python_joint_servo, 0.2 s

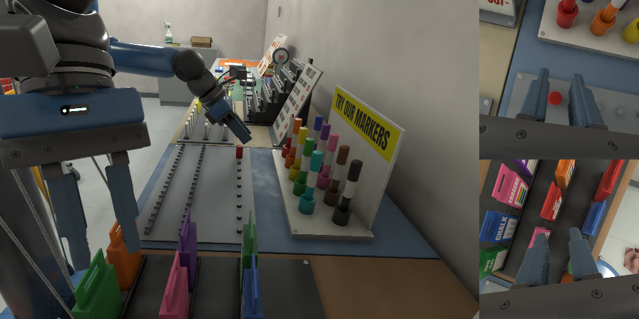R joints 19 -17 130 -16 -92 -143, 350 -377 174, 22 -38 -90, -86 -51 0, 27. L joints -21 -12 102 -19 -54 -151, 480 125 68, 64 4 -77, 4 -100 -1, 27. Torso joints 802. Base. Camera 453 -544 346, 2 88 -47, 100 0 5
right.servo_j([0.337, -0.305, 2.273, -0.287, -1.611, -2.504])
right.gripper.move(0.027)
left.servo_j([-0.366, -0.213, 1.775, -0.331, -0.943, -2.627])
left.gripper.move(0.027)
torso.move(0.802)
base.move(0.000, 0.000, 0.000)

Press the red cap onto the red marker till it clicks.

left.servo_j([-0.344, -0.220, 1.799, -0.244, -1.002, -2.720])
